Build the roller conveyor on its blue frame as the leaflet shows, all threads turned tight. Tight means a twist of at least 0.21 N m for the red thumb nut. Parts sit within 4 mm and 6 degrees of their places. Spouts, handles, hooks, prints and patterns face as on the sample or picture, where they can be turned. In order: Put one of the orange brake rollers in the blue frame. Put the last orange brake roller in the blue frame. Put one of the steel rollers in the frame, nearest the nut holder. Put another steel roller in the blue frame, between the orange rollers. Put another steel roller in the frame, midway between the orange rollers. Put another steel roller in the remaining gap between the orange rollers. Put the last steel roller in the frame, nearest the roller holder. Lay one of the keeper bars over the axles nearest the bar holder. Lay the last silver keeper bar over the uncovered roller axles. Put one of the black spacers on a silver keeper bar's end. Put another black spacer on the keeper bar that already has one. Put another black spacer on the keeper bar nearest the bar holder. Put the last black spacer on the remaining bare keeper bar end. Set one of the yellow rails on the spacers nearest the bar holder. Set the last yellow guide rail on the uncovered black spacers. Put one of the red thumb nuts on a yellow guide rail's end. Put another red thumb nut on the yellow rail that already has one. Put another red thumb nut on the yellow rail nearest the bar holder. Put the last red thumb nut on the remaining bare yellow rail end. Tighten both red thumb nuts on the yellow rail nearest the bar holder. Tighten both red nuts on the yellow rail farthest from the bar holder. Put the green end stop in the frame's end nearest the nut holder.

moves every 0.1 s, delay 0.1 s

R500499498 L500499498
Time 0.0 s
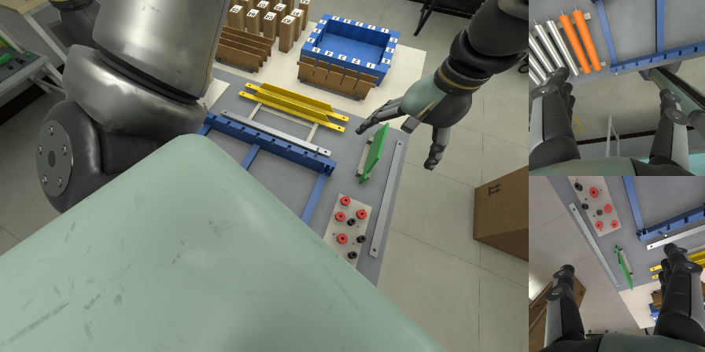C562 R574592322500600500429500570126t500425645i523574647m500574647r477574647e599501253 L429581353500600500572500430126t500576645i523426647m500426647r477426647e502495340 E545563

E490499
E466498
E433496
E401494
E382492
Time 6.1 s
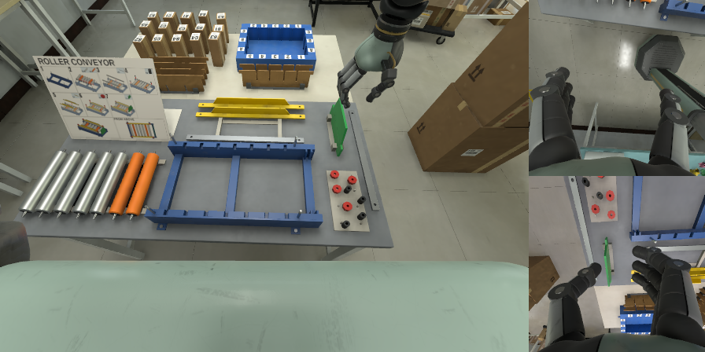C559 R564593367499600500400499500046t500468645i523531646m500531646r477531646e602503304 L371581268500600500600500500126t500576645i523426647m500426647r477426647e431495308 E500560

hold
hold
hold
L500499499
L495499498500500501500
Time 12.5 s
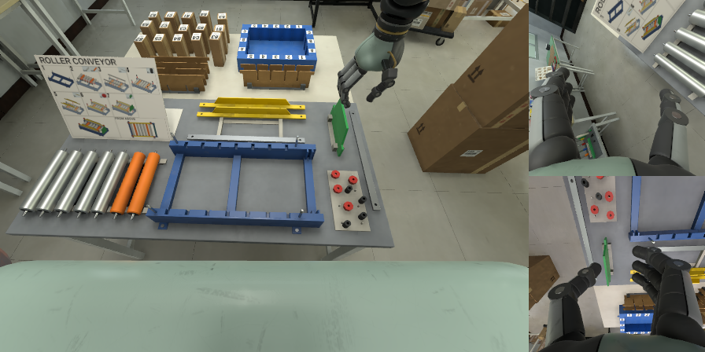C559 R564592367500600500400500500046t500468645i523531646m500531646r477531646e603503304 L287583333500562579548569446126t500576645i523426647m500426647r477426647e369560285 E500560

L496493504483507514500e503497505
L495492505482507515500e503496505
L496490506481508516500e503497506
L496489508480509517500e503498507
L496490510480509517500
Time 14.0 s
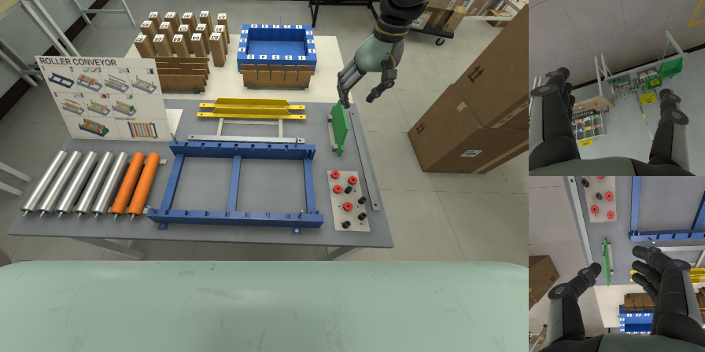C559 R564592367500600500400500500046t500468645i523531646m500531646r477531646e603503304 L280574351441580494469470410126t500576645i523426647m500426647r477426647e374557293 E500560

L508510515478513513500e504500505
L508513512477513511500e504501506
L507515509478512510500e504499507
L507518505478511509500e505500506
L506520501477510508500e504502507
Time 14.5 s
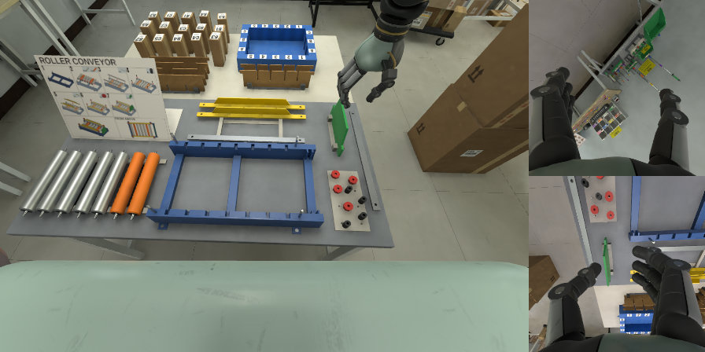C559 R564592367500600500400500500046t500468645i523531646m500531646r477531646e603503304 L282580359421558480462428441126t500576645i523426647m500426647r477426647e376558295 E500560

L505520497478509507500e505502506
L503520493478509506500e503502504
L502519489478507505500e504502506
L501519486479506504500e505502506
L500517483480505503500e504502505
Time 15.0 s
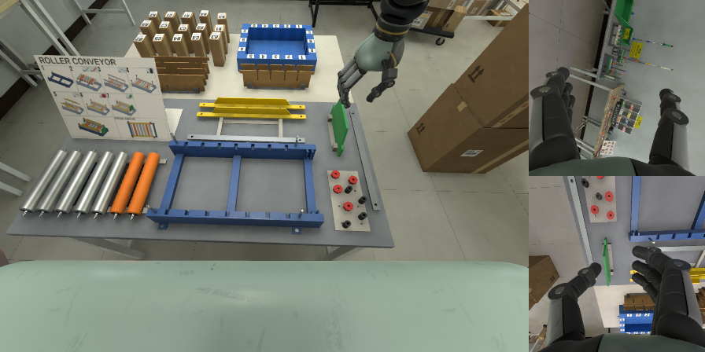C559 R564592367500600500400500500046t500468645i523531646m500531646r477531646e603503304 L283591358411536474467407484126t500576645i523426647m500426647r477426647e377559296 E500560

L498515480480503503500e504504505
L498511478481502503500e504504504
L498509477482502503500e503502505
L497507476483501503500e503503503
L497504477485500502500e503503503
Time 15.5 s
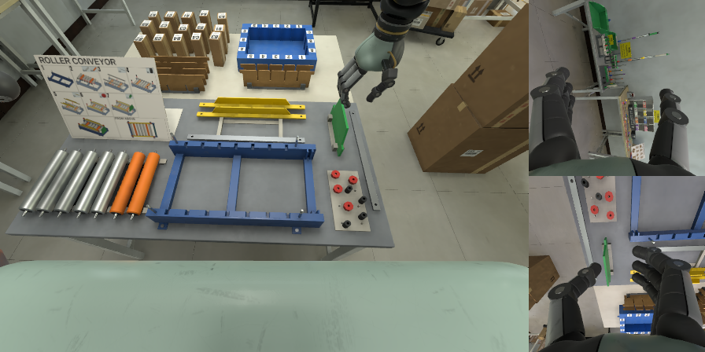C559 R564592367500600500400500500046t500468645i523531646m500531646r477531646e603503304 L282599348407520470473406522126t500576645i523426647m500426647r477426647e377560296 E500560

L497502477486499502500e504504503
L497499477487499503500e504503504
L497499478488499503500e504503504
L498497481489498502500e503504502
L498496483491498502500e502503504
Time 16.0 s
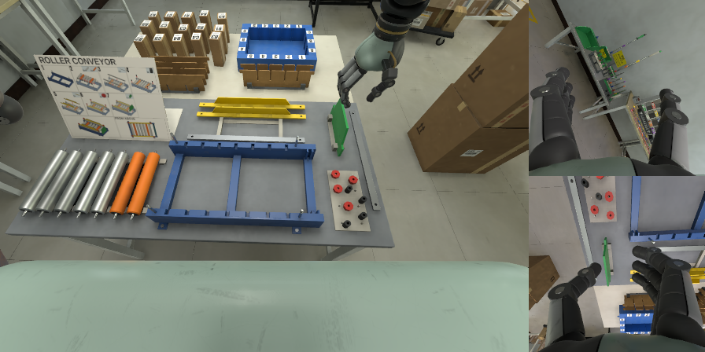C559 R564592367500600500400500500046t500468645i523531646m500531646r477531646e603503304 L279600336406507466477414547126t500576645i523426647m500426647r477426647e377561296 E500560

L498496483492498502500e502503504
L500495486493498502500e502503504
L500496489495499501500e503502503
L500497492497499501500
L501497494498499501500
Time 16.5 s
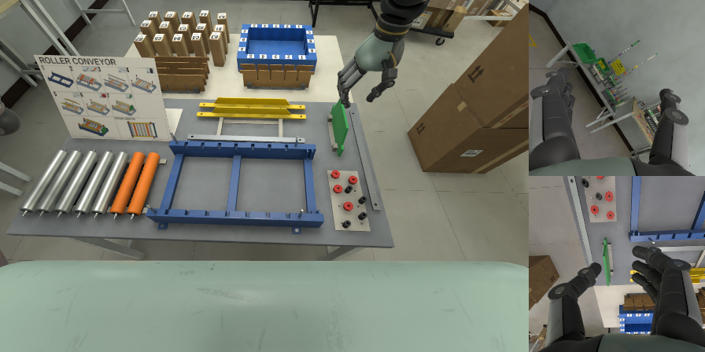C559 R564592367500600500400500500046t500468645i523531646m500531646r477531646e603503304 L278599329407499463478422558126t500576645i523426647m500426647r477426647e377562296 E500560

hold
L501497498499500500500
hold
L502498498
hold
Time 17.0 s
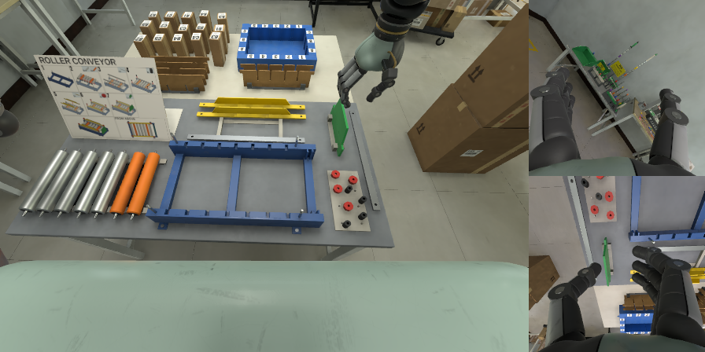C559 R564592367500600500400500500046t500468645i523531646m500531646r477531646e603503304 L277598328407497462478423560126t500576645i523426647m500426647r477426647e377562296 E500560

hold
L503500502502501499500
L506503509505503498500
L509505517508505496500e503495504
L514508525511507493500e502491505
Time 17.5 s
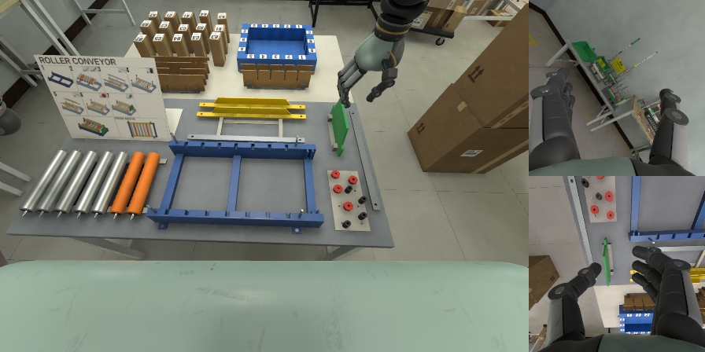C559 R564592367500600500400500500046t500468645i523531646m500531646r477531646e603503304 L279600331406501465478421557126t500576645i523426647m500426647r477426647e377561296 E500560

L520511533514508491500e502490506
L527513538517509489500e502488505
L535514543519510486500e502485503
L543514544520510483500e500481503
L550513543520510481500e500479500
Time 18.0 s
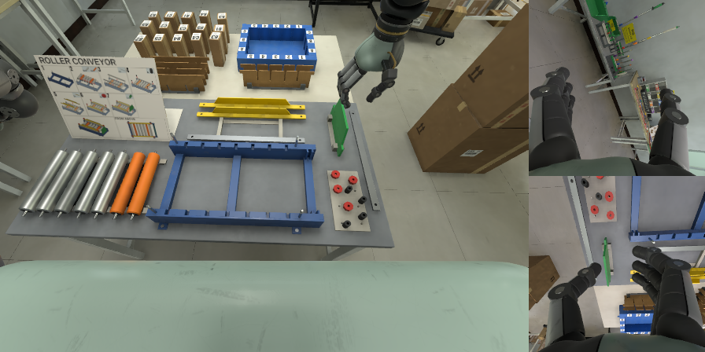C559 R564592367500600500400500500046t500468645i523531646m500531646r477531646e603503304 L292608353405529486468412535126t500576645i523426647m500426647r477426647e377555297 E500560

L559512541519509478500e500478500
L567511535518507476500e501477499
L575510527516506475500e500476497
L579508517512504474500e501476497
L581506506509503474500e501476497
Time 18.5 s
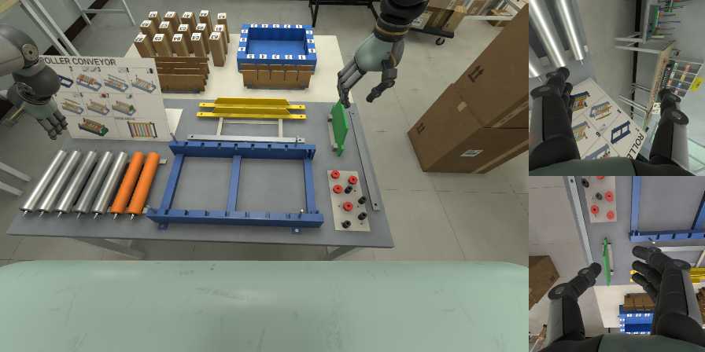C559 R564592367500600500400500500046t500468645i523531646m500531646r477531646e603503304 L328616374426565516436424512126t500576645i523426647m500426647r477426647e376542295 E500560

L582504496506501474500e500478494
L578502484502499475500e500479493
L574501474498498477500e501479493
L568500467496497479500e501481493
L560498462494496482500e501483493
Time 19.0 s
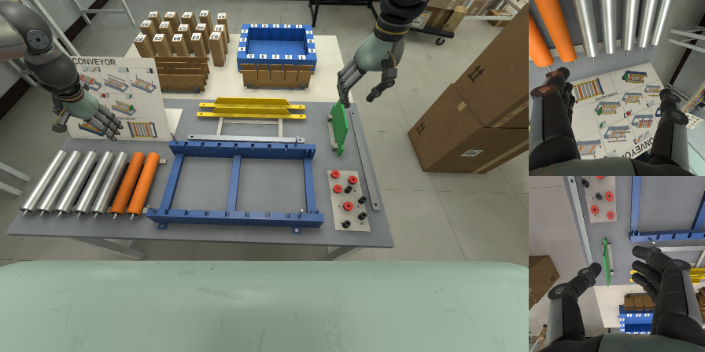C559 R564592367500600500400500500046t500468645i523531646m500531646r477531646e603503304 L372619369462590521409460508126t500576645i523426647m500426647r477426647e375529291 E500560

L552497459492495484500e501484493
L544497459491495487500e501486493
L535497462492496490500e501489494
L527497466492496493500e501491496
L520496472493497494500e501493497
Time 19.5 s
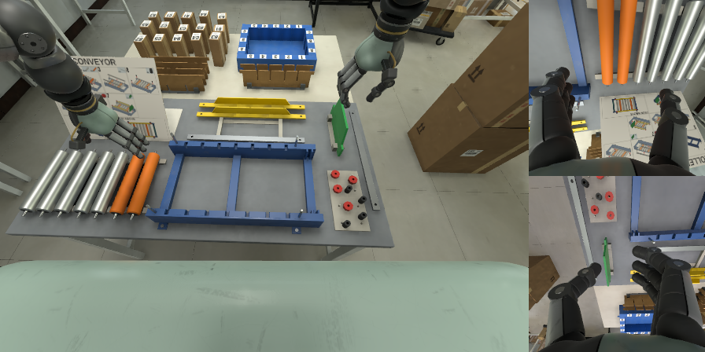C559 R564592367500600500400500500046t500468645i523531646m500531646r477531646e603503304 L398618348485599506401484504126t500576645i523426647m500426647r477426647e375521285 E500560

L513497481495498496500e501495498
L508498489e502497501
L503499495
hold
hold
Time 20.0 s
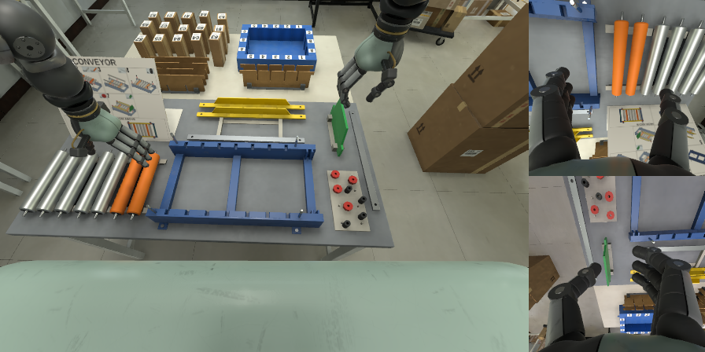C559 R564592367500600500400500500046t500468645i523531646m500531646r477531646e603503304 L404618341489599500401489503126t500576645i523426647m500426647r477426647e374519283 E500560

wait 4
L500500499
hold
L500499499
hold
hold
L501503499t500496500i500504500m500504500r500504500
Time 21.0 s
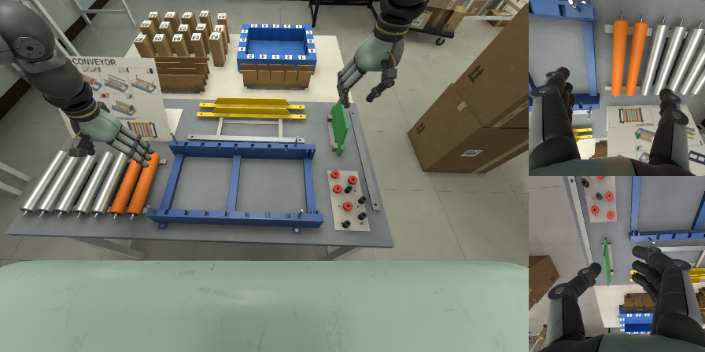C559 R564592367500600500400500500046t500468645i523531646m500531646r477531646e603503304 L403618341489599500401489503126t500576645i523426647m500426647r477426647e374519283 E500560

L502508500500500501500t500493500i500507500m500507500r500507500
L503512500500500503500t500490500i500509500m500509500r500509500
L503513500500500505500t500490500i500510500m500510500r500510500
L503512500501500506500t500491500i500510500m500510500r500510500
L503512500501499506500t500492500i500510500m500510500r500510500
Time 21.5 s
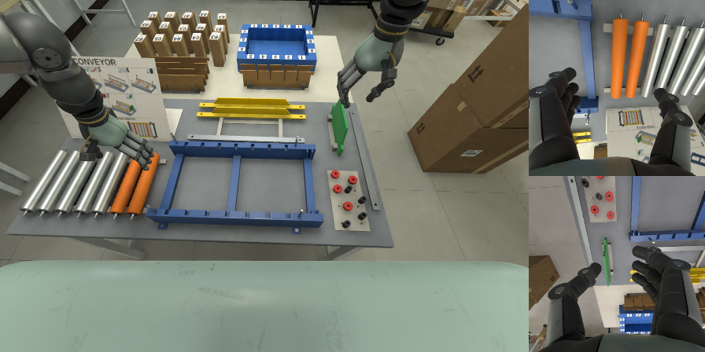C559 R564592367500600500400500500046t500468645i523531646m500531646r477531646e603503304 L404623341485599500401485503111t500566645i523437647m500437647r477437647e377520287 E500560

L503513500501500506500t500494500i500511500m500511500r500511500
L503513500501500507500t500494500i500511500m500511500r500511500
L503513500501500507500t500493500i500511500m500511500r500511500
L503512500501500506500t500492499i500511500m500511500r500511500
L502512500501500506500t500492499i500511500m500511500r500511500
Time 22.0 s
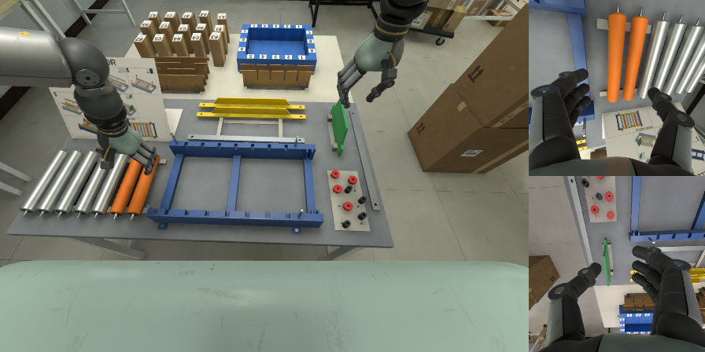C559 R564592367500600500400500500046t500468645i523531646m500531646r477531646e603503304 L405631342473596501404473502085t500556646i523453647m500453647r477453647e383521297 E500560

L502513500501500506500t500491500i500512500m500512500r500512500
L502513500500500506500t500490500i500505500m500505500r500505500e515511519
L503513500500500507500t500490500i500505500m500505500r500505500e514515519
L502513501501500506500t500490500e514512517
L501513500501500505500t500490500
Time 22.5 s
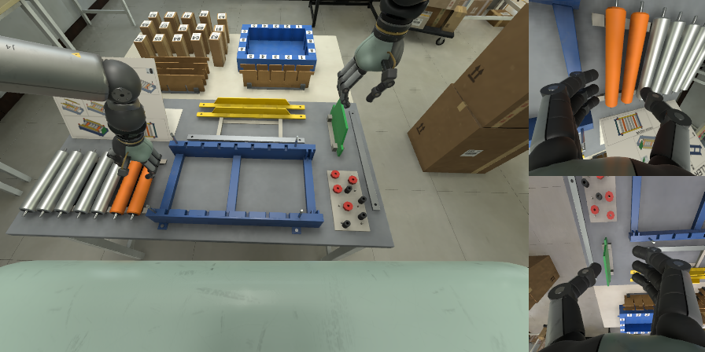C559 R564592367500600500400500500046t500468645i523531646m500531646r477531646e603503304 L406638343462592501408462501060t500543645i523465647m500465647r477465647e390526306 E500560

L499513500501500503500t500495499i500504499m500504499r500504499
L498513499501500502500t500499500i500501500m500501500r500501500
L497513499t500498500
L497513499t500498500i500499500m500499500r500499500
L496512500
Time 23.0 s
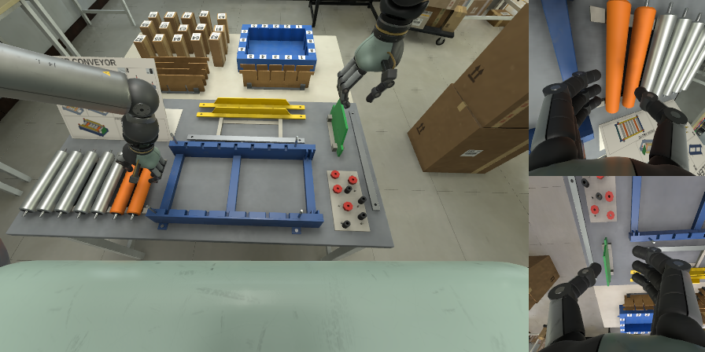C559 R564593367500600500400500500046t500468645i523531646m500531646r477531646e603503304 L405646343456590502410456500050t500536645i523469647m500469647r477469647e394530311 E500560

L495511500e497513501
L495511499e494515499
L495509499e497512500
Le498507500
L500500499
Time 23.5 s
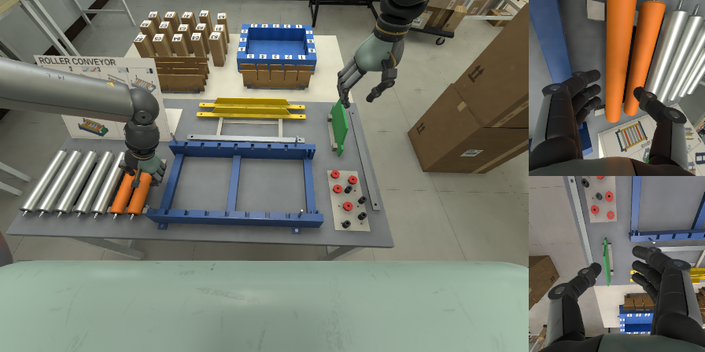C559 R564592367500600500400500500046t500468645i523531646m500531646r477531646e603503304 L402652343456590502410456500048t500534645i523468647m500468647r477468647e392536311 E500560

hold
hold
L498503499500500499500
L496507499
L494512499500500498500e494512497
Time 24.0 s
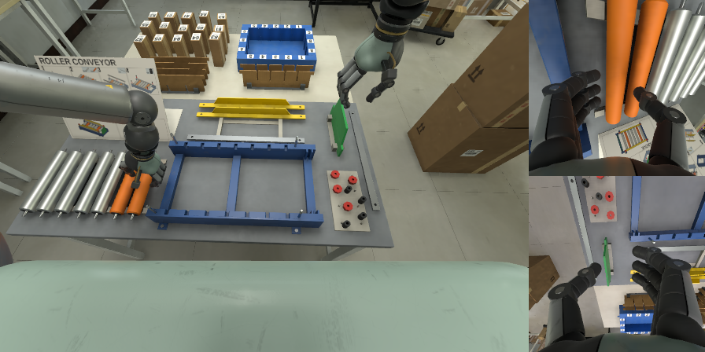C559 R564593367500600500400500500046t500468645i523531646m500531646r477531646e603503304 L401654343457590502410457500048t500534645i523468647m500468647r477468647e391538310 E500560

L494516500500500497500e488518493
L493517499e491519495
L493514499500500499500e495514497
L495511499e496515498
L497507500t500498500i500502500m500502500r500502500e497512498
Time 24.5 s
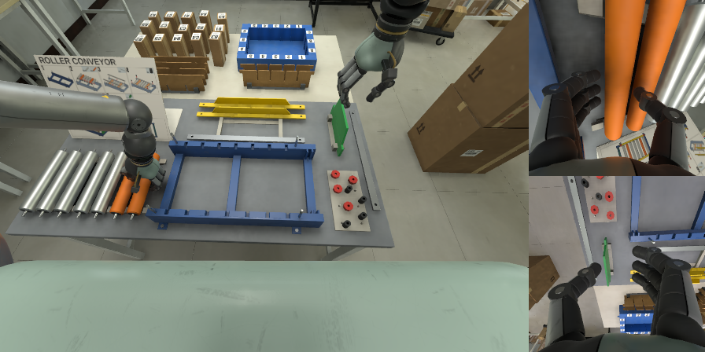C559 R564592367500600500400500500046t500468645i523531646m500531646r477531646e603503304 L398662343460592502408460500048t500534645i523468647m500468647r477468647e387545308 E500560

L498504499t500495500i500505500m500505500r500505500
L498501499t500495500
Lt500495500i500505500m500505500r500505500
Lt500495500i500505500m500505500r500505500
Lt500495500i500501500m500501500r500501500
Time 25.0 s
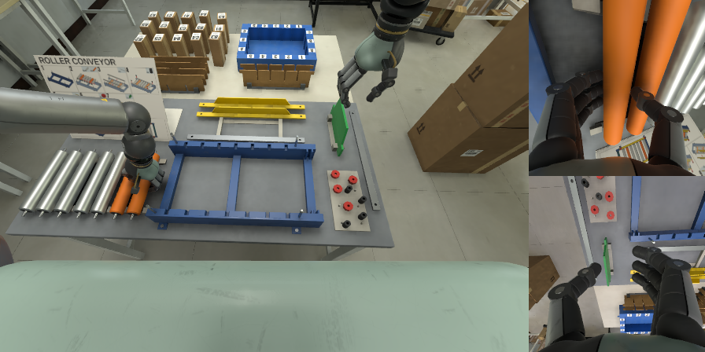C559 R564592367500600500400500500046t500468645i523531646m500531646r477531646e603503304 L397664343460592502408460500039t500529645i523473647m500473647r477473647e386548307 E500560

Lt500495498i500502499m500502499r500502499
L499498499t500488496i500506498m500506498r500506498
L500494499t500484494i500510497m500510497r500509497
L500487499t500485495r500510498
L502476499t500484495i500510498m500510498r500510498
L504464499i500510498m500510498r500510498
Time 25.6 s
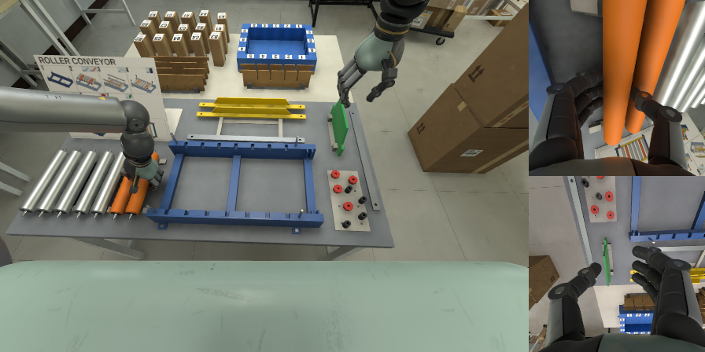C559 R564592367500600500400500500046t500468645i523531646m500531646r477531646e603503304 L396661343460592502408460500035t500526644i523474646m500474646r477474646e385547306 E500560

L507454499
L512450499e503473498
L522452499e513465505
L531458499500500500500e524460511
L540472499499500497500e527471514
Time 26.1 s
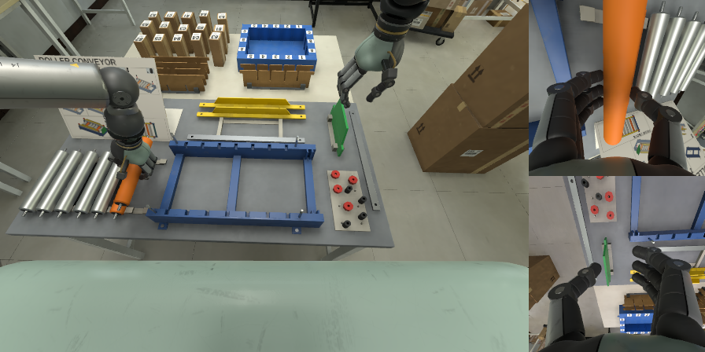C559 R564592367500600500400500500046t500468645i523531646m500531646r477531646e603503304 L403639343460592502408460500035t500526644i523474646m500474646r477474646e385533304 E500560

L547485499499500495500t500485496i500509498m500509498r500509498e527480515
L550496498500500494500e529486517
L551502498500500493500e527494517
L553505498500500492500e525502517
L552505499500499493500e524506517
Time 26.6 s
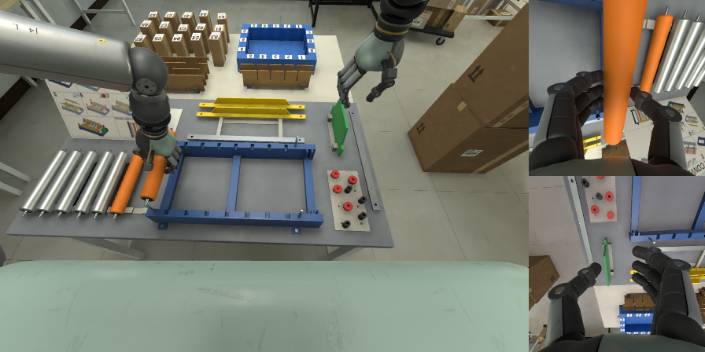C559 R564592367500600500400500500046t500468645i523531646m500531646r477531646e603503304 L428632343469595502405469501035t500527645i523474646m500474646r477474646e399522311 E500560

L552504499499500493500t500486496i500508498m500508498r500508498e524506516
L552504499500500493500e526507515
L552505498500500493500e525507514
L552505498500500492500e526508513
L552504499500500492500
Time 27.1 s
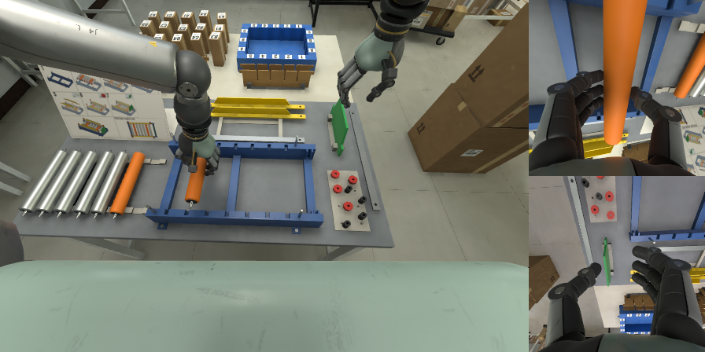C559 R564592367500600500400500500046t500468645i523531646m500531646r477531646e603503304 L457636343482598501402482501035t500527645i523474646m500474646r477474646e413525320 E500560

L552504499500500493500
L551505498500500493500
L552506498500500493500e530512510
L552507499500500494500e534511509
L549508499500500495500
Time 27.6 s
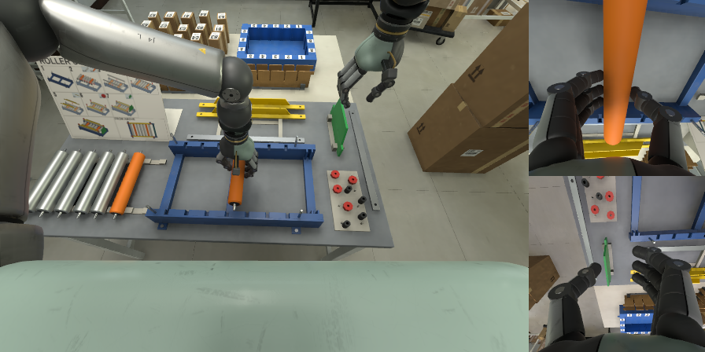C559 R564592367500600500400500500046t500468645i523531646m500531646r477531646e603503304 L486639343495600501400495501035t500527645i523474646m500474646r477474646e428531326 E500560

L541512498500500496500
L532515498501500497500
L516514499
L505511499
L500504499
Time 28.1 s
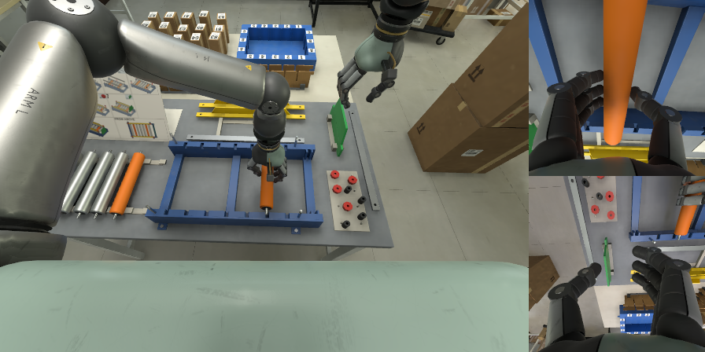C559 R564593367500600500400500500046t500468645i523531646m500531646r477531646e602503304 L506647343501600501400501501035t500527645i523474646m500474646r477474646e442539329 E500560

L499500498
hold
hold
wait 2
L498498499
L497498499
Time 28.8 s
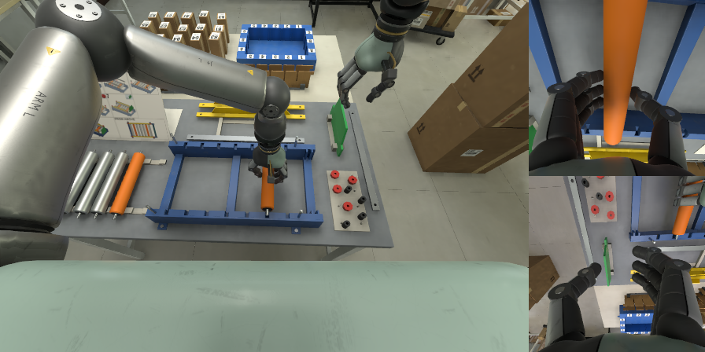C559 R564593367500600500400500500046t500468645i523531646m500531646r477531646e603503304 L507649343501600501400501501035t500527645i523474646m500474646r477474646e443540329 E500560

hold
hold
hold
L500499499
L501501499
L501503499
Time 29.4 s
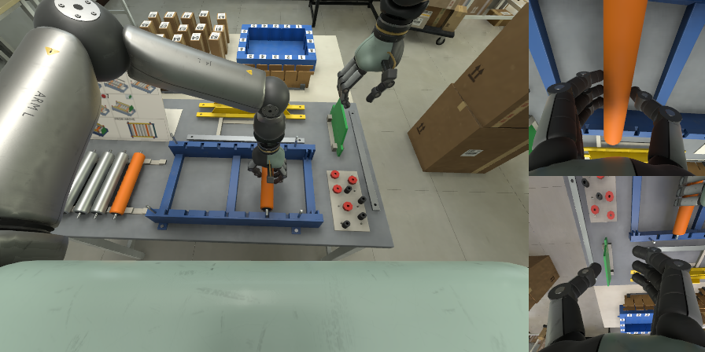C559 R564593367500600500400500500046t500468645i523531646m500531646r477531646e603503304 L506649343501600501400501501035t500527645i523474646m500474646r477474646e443540329 E500560

L500504499
L500504499
L499504499
L499504499
L499504499
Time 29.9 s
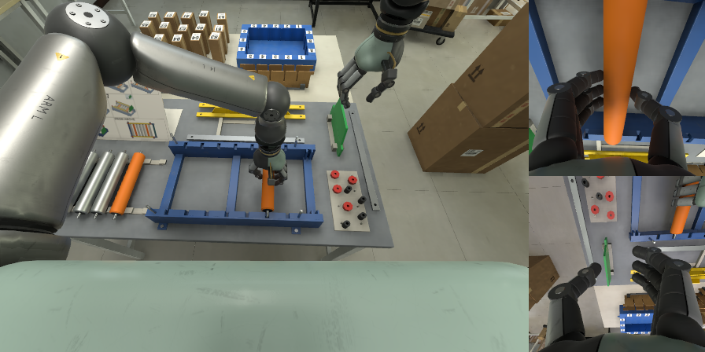C559 R564593367500600500400500500046t500468645i523531646m500531646r477531646e603503304 L507652343501600501400501501035t500527645i523474646m500474646r477474646e444543329 E500560

L499503499
L499503499
L499504499
L499503499
hold
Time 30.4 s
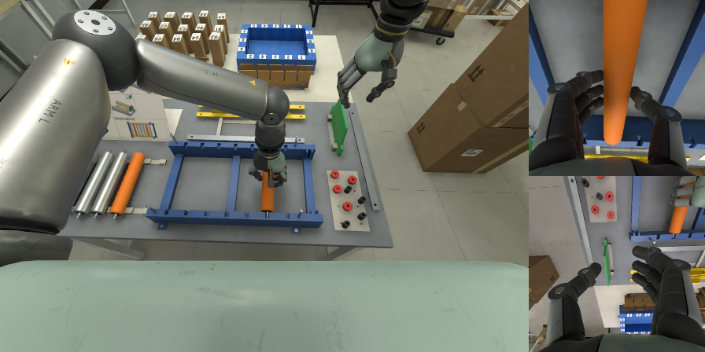C559 R564593367500600500400500500046t500468645i523531646m500531646r477531646e603503304 L507655343501600501400501501035t500527645i523474646m500474646r477474646e444545330 E500560

hold
L499500499t500491497i500505499m500505499r500505499
Lt500497500i500502500m500502500r500502500
Lt500501500i500499500m500499500r500499500
L499499499
Li500499500m500499500r500499500
L499497499t500501500i500499500m500499500r500499500
L499492499t500503500i500497500m500497500r500497500
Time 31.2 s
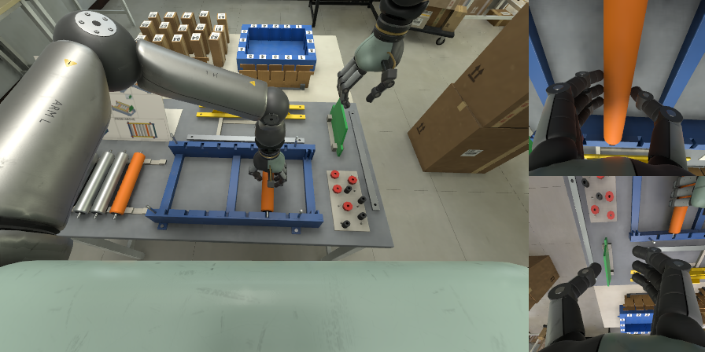C559 R564593367500600500400500500046t500468645i523531646m500531646r477531646e602503304 L507655343501600501400501501038t500529645i523473647m500473647r477473647e444545330 E500560

L499486499
L494479499
L487474499
L472477499t500502500i500498500m500498500r500498500
L458483499t500502500
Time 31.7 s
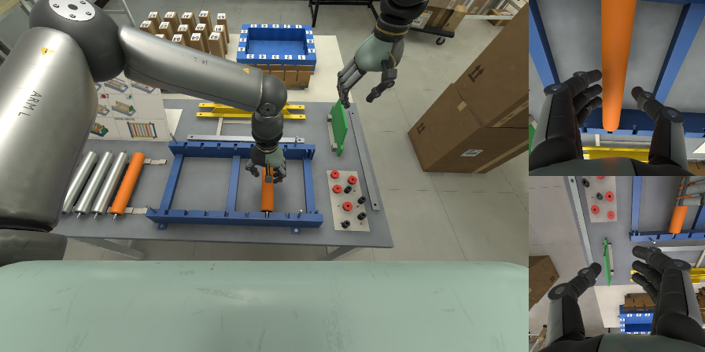C559 R564593367500600500400500500046t500468645i523531646m500531646r477531646e602503304 L504646343501600501400501501044t500531645i523470647m500470647r477470647e440540329 E500560

L449489499
L447494499e454491488
L447496500
L449498499
L448499499
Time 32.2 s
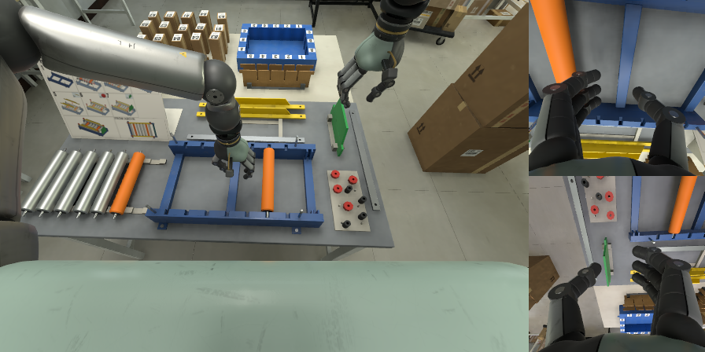C559 R564592367500600500400500500046t500468645i523531646m500531646r477531646e603503304 L479641343501600501400501501047t500533645i523469647m500469647r477469647e416534323 E500560

L449500499e461498480
L448501499e463498478
L448501500e464500476
L448501500e466502475
L449501500e468504474
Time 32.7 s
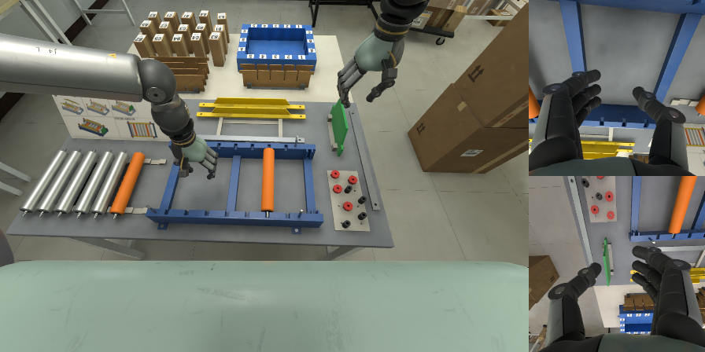C559 R564592367500600500400500500046t500468645i523531646m500531646r477531646e603503304 L450641343501600502400501501047t500533645i523468647m500468647r477469647e393533311 E500560

L449501499e468512472
L449501499e470513471
L449501500
L449501500
L450502500
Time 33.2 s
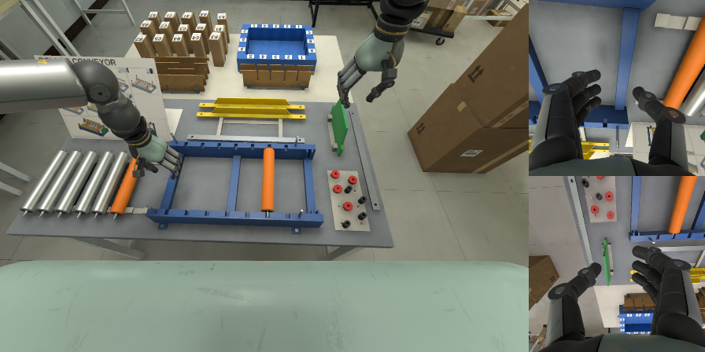C559 R564592367500600500400500500046t500468645i523531646m500531646r477531646e603503304 L421643344501600502400501501047t500533645i523468647m500468647r477469647e375538294 E500560

L449503500500500500500
L450504500
L450506500
L456509500
L464512500e495512492
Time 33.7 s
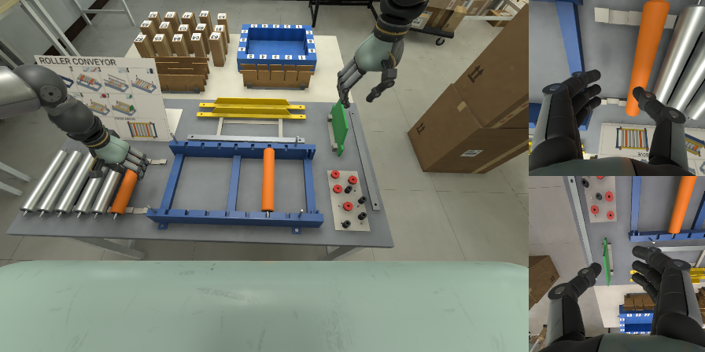C559 R564592367500600500400500500046t500468645i523531646m500531646r477531646e603503304 L392645344501600501400501501047t500533645i523468647m500468647r477469647e367542281 E500560

L479513500e498512498
L492511499e501508503
L499505499e501503503
L501501499e501503502
Le501502502
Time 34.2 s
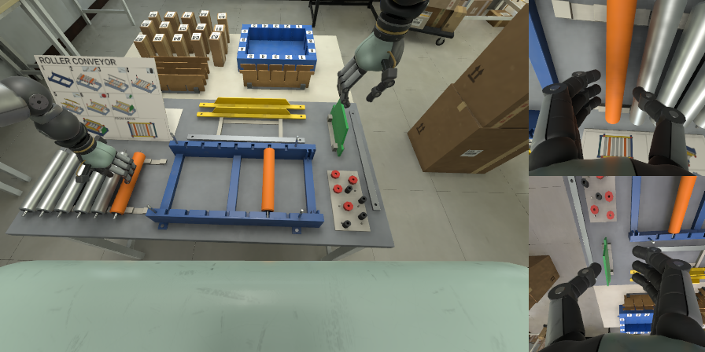C559 R564592367500600500400500500046t500468645i523531646m500531646r477531646e603503304 L381651343500600501400500501047t500533645i523468647m500468647r477469647e366547278 E500560

hold
hold
hold
L502499499
L503498499
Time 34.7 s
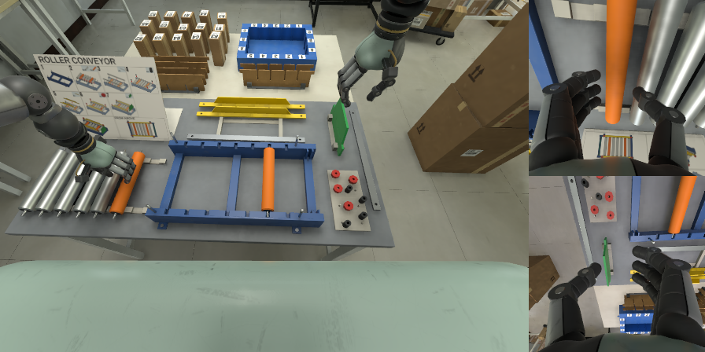C559 R564592367500600500400500500046t500468645i523531646m500531646r477531646e603503304 L381651344500600501400500501047t500533645i523468647m500468647r477469647e365547278 E500560

L503498500
hold
L501499499
hold
L500501498
L500504499
